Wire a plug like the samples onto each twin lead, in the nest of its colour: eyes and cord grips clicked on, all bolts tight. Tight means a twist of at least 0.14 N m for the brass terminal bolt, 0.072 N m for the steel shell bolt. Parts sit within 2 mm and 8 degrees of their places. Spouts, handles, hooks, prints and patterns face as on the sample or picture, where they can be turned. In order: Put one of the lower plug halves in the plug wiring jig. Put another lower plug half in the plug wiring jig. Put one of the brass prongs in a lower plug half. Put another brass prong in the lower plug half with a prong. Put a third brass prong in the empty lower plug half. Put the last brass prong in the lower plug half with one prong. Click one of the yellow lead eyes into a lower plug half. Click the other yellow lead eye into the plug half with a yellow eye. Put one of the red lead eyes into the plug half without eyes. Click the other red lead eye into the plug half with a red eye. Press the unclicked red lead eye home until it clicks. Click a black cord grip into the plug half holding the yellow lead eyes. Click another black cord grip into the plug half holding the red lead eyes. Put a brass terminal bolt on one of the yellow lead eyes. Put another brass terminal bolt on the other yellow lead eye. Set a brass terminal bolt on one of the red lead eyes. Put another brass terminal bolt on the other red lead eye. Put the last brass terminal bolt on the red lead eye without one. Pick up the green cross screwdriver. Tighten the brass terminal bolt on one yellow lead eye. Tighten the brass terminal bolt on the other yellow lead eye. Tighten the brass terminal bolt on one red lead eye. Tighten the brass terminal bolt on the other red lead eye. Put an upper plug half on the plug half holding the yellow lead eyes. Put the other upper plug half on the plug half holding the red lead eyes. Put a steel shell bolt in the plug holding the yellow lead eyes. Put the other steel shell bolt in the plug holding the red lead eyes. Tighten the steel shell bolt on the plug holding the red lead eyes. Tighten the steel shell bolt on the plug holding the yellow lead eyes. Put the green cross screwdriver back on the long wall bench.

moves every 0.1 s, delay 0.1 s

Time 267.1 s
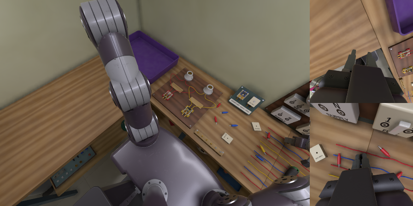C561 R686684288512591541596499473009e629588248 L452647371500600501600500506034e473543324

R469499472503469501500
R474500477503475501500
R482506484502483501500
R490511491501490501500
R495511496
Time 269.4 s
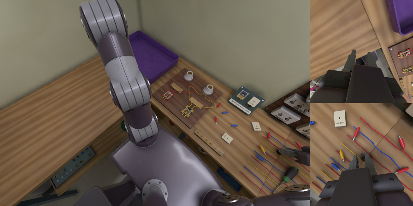C561 R673679276492591542600506507023e628580239 L452647371500600501600500506034e473543324

R500498499495511504500
R499497499490524508500
R499497499488531510500
R499498499488533509500
R500499498489530506500
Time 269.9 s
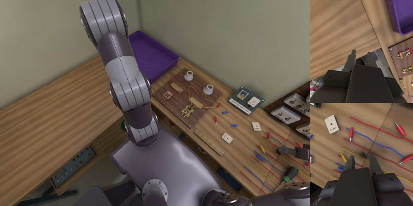C561 R673679275493595532596515475044e627578242 L452647371499600501600500506034e473543324

R500500498491524504500
R500500499493521504500
R498500499496521504500
R498500499498514502500
hold
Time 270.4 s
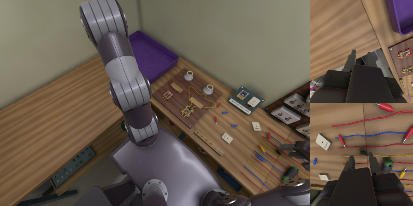C561 R672679275496598519571516432044e625577246 L452647371500600501600500506034e473543324

hold
R495497497
R490494495
R483490492
R476486489
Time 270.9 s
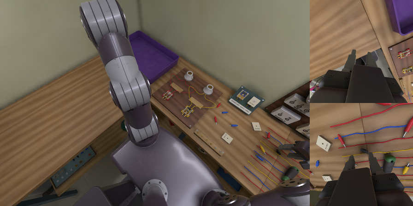C561 R670678274497598519568516428044e624575245 L452647371499600501600500506034e472543324

R473485487
R474486488
R478488490
R483490492
R488493494
